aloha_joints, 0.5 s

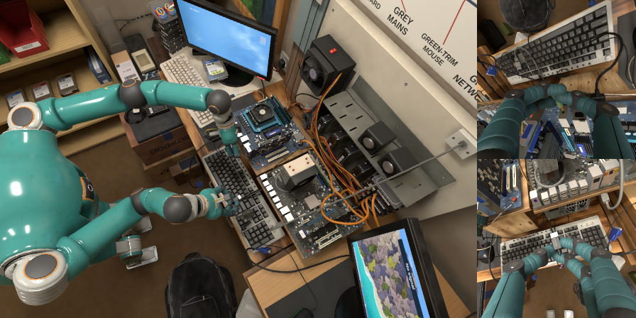R joints 88 -17 39 117 -32 -115 67, 600 -186 970, 64 9 -76, -4 -99 -15, 0, tips 0 -10 145, 12 13 146, -12 0 144. L joints 118 27 -57 45 86 -89 -62, 671 -22 958, 12 -27 -95, 28 93 -23, 0, tips 0 7 130, 12 5 128, -12 -7 131. Torso joints 381. Base. Camera 531 -395 1776, 16 38 -91, 94 -34 2
[2.063, 0.476, -0.988, 0.788, 1.498, -1.554, -1.080, 0.00, 0.000, 0.007, 0.130, 0.012, 0.005, 0.128, -0.012, -0.007, 0.131, 1.537, -0.302, 0.684, 2.050, -0.551, -2.007, 1.177, 0.00, 0.000, -0.010, 0.145, 0.012, 0.013, 0.146, -0.012, 0.000, 0.144, 0.381, 0.000, 0.000, 0.000]

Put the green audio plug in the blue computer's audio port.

[2.056, 0.482, -0.991, 0.803, 1.485, -1.537, -1.132, 0.00, 0.000, -0.006, 0.119, 0.012, 0.011, 0.123, -0.012, 0.008, 0.122, 1.537, -0.302, 0.684, 2.049, -0.551, -2.007, 1.178, 0.00, 0.000, 0.009, 0.135, 0.012, -0.002, 0.140, -0.012, -0.009, 0.139, 0.380, 0.000, 0.000, 0.000]
